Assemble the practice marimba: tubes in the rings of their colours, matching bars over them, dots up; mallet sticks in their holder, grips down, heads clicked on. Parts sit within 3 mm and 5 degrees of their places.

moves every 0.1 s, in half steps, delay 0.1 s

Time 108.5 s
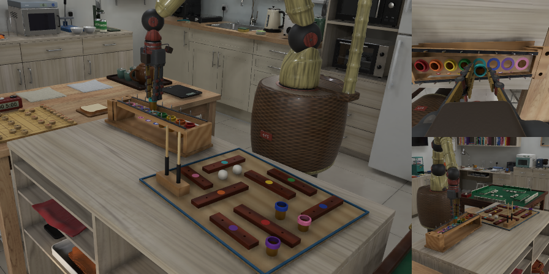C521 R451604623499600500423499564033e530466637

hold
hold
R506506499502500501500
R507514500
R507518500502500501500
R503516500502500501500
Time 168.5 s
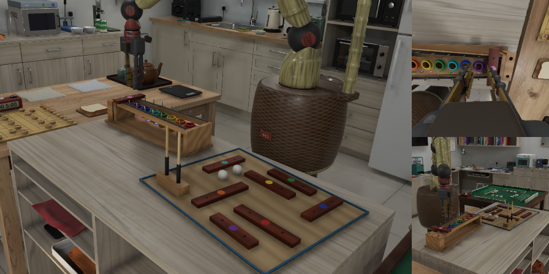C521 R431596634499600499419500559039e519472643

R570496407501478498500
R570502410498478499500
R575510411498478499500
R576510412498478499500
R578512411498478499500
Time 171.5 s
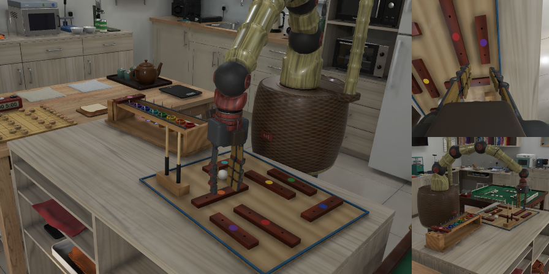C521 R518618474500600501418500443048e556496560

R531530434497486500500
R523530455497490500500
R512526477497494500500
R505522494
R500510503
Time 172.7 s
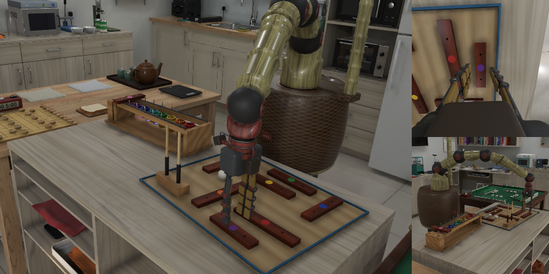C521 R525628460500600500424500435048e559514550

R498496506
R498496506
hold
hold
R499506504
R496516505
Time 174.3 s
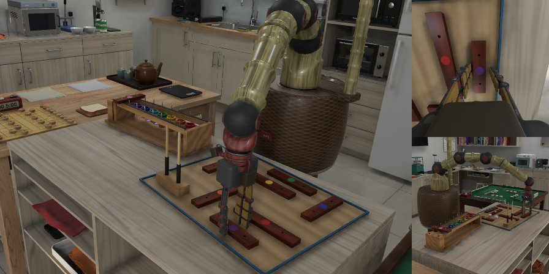C521 R524636460500600500424500435048e557519549

hold
R502494504500500500460
R502496504500500500464
hold
hold
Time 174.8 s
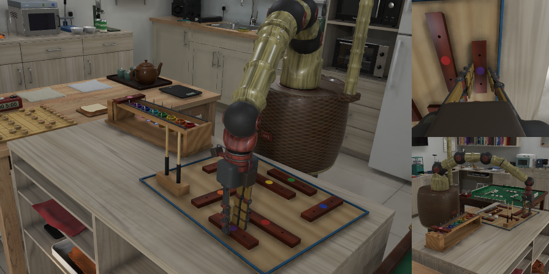C521 R524636460500600500424500435033e557519548

hold
hold
R499480504
R498460506
R495432514499502502500
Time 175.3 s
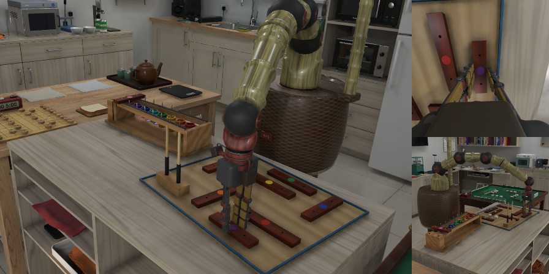C521 R524634460500600500424500435033e557519549

R490416527499506502500
R481412550500510500500
R471420570501514498500
R465436588501518498500
R464450597501520498500
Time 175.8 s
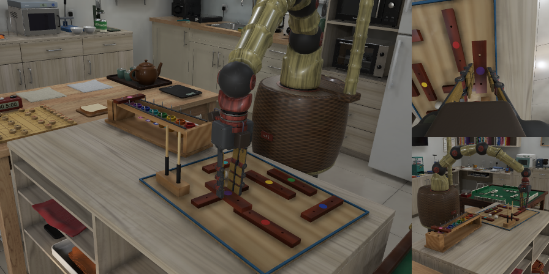C521 R518615472500600499418499442033e557499557

R468464605503520500500
R471472608502522501500
R473480609502522501500
R473484612501522498500
R473488612501522498500
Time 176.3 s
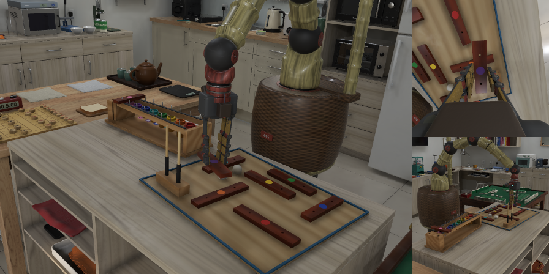C521 R510607499499600499409499459033e554480574

R473488612503522500500
R473486612503522500500
R473486612502522501500
R470486609502522501500
R468488608502522501500
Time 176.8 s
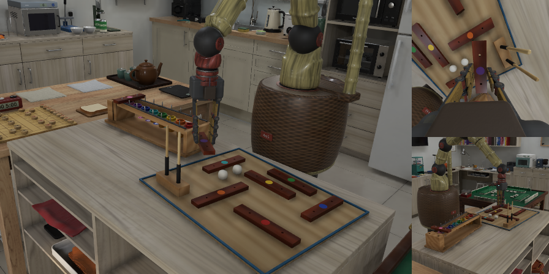C521 R502605529499600499402499479033e552469591

R464486607501522498500
R459486607501522498500
R455488606502522501500
R452488603502522501500
R449486601502522501500
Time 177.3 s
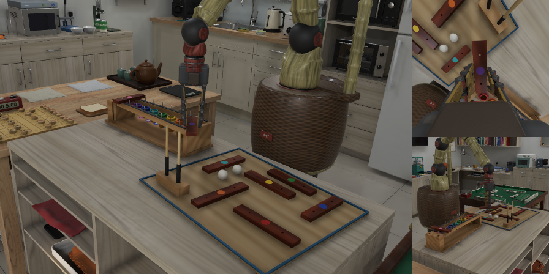C521 R491603557500600499400500499033e550462606

R442486596502522501500
R438488596502522501500
R436488594502522501500
R433486592502522501500
R431486591502522501500
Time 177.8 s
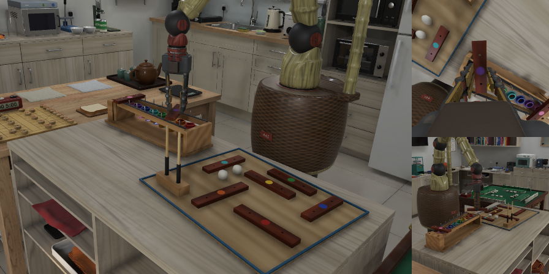C521 R475600582500600499402500520033e545460619

R428486589502522501500
R428488589502522501500
R429490587502522501500
R429488587502522501500
R432488589502522501500
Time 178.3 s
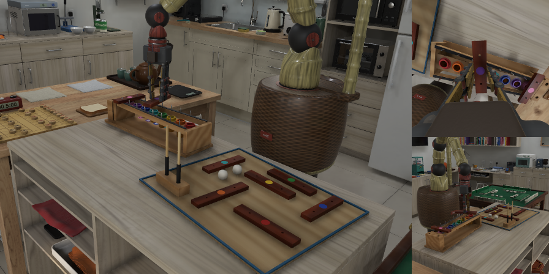C521 R456598605500600499408500540033e536462629

R434490590502522501500
R437492590502522501500
R440496590502522501500
R448504586502520501500
R457512575502518501500
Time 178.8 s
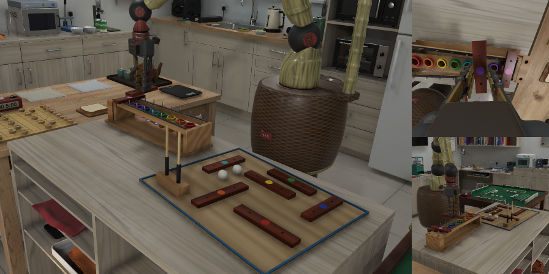C521 R438597629500600499418501557033e526468639

R473520554500512503500
R485526534500508503500
R497524515
R500516503
R501506498502500501500
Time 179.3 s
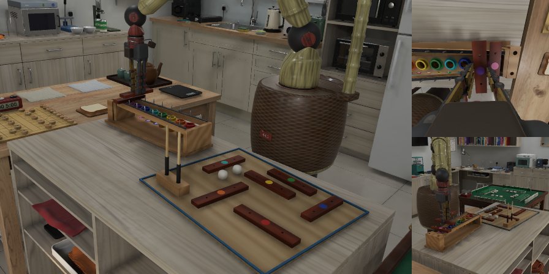C521 R432603640499600499423500564033e519474645

R503500500
hold
hold
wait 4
R504496498
R505496496
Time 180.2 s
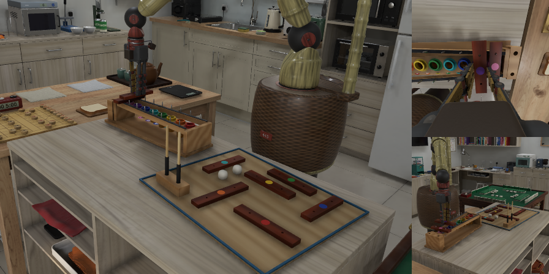C521 R432604640499600500423499564033e518474645

R505496496
hold
hold
R507500498498502499500
R507504498498504499500
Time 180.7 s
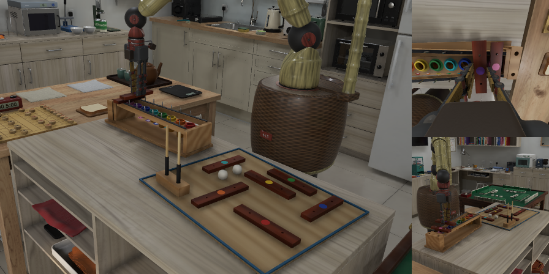C521 R432604639499600500423500564033e519474644

R507510498
R503514500500502500500
R503518500
R503520500
R503516500
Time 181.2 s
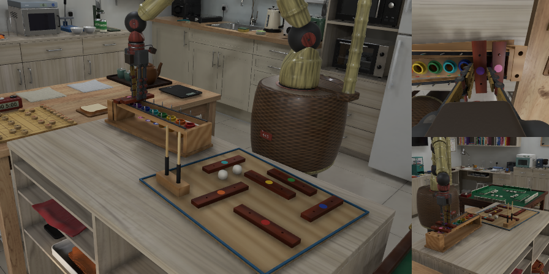C521 R433609639500600499425501566033e517476644

R503510500
R503504500
hold
hold
R504498501499500502510
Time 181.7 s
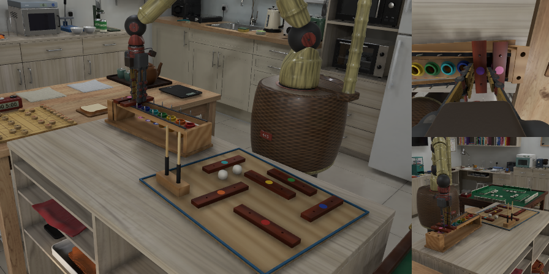C521 R433611639500600499425500566033e516478644

R504498501499500502505
hold
hold
hold
hold
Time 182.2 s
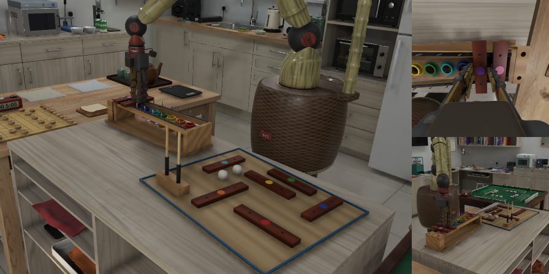C521 R433612639500600499425501566039e516478644

R503488500
R503476500
R511464491
R528458476
R549462454
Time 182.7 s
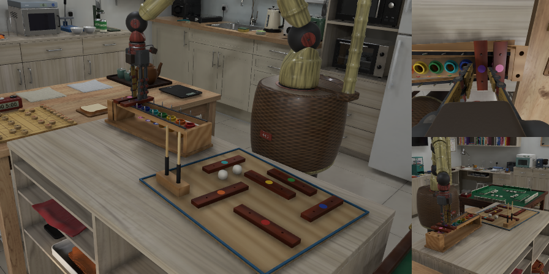C521 R434607638499600499425500566038e518475644

R569474436500502500500
R580484425501502498510
R581492423
R583498424
R583502424498502499500
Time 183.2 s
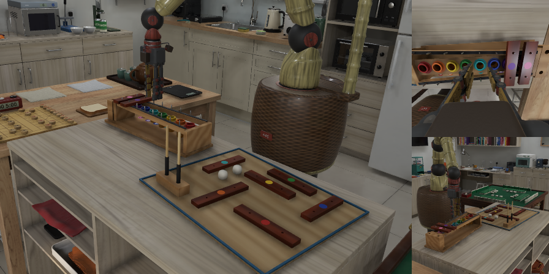C521 R453603620499600500425500567038e530466636

R582502421
R584502422498502499500
R584502422500502500500
R584504422
R582504421
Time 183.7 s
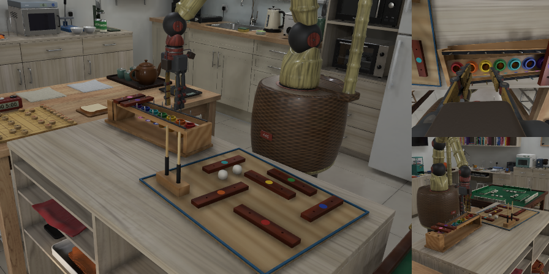C521 R475604599499600500427499568048e542460628

R581504423498502499500
R581504423
R583504424
R583504424
R581504423498502499500
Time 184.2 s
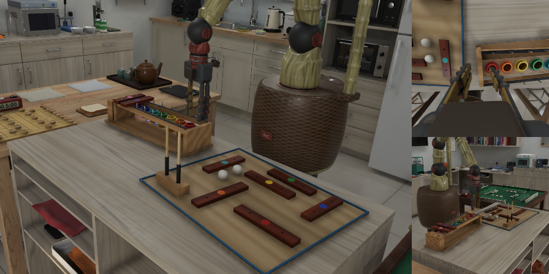C521 R497606579499600500427499569048e553458619

R581504423
R581504423
R581504423
R580504425498502499500
R580504425
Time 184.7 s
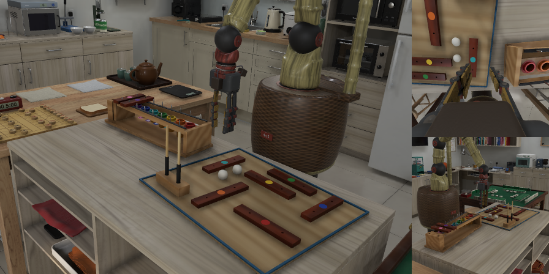C521 R519608558499600501428499569048e562458609

R580504425497502498500
R579504422
R579504422
R581504423500502497500
R580504425
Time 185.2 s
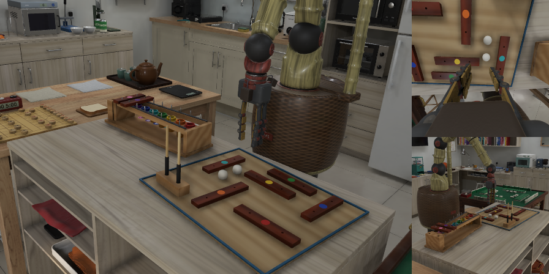C521 R541610537499600500429499571048e570460598

R580504425498502499500
R579504422
R579504422
R581506423
R580510425498502499500
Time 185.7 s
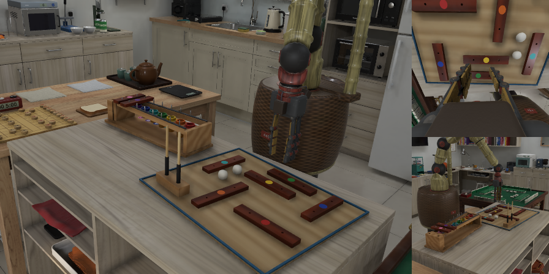C521 R563612517499600501430499571048e579464586

R578514423
R576520427497502498500
R573530430497502498500
R561538443
R542544459
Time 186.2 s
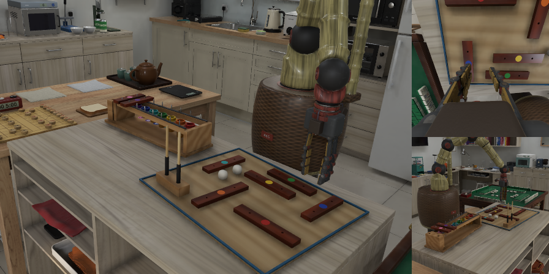C521 R583618497499600501431499573048e589473573

R522542477
R509534491
R503520500
hold
hold
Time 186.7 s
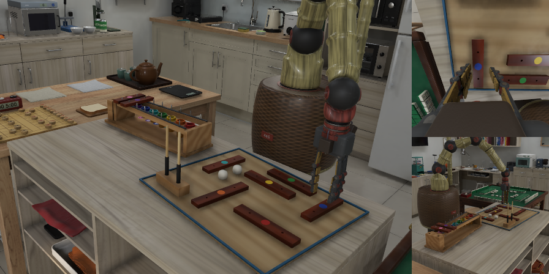C521 R588628493500600500431500573048e592482565

hold
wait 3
R498496503
R496496505
hold
R499496504
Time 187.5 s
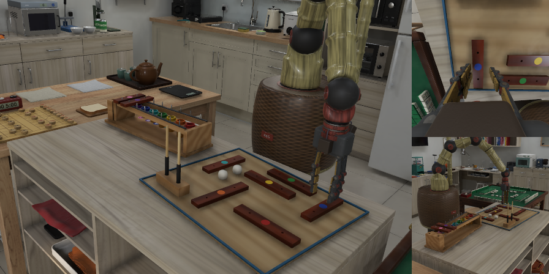C521 R588628493500600500431500573048e591482565

hold
hold
R503506500500502500500
R505518496500504500500
R505528496
R504530498500502500500
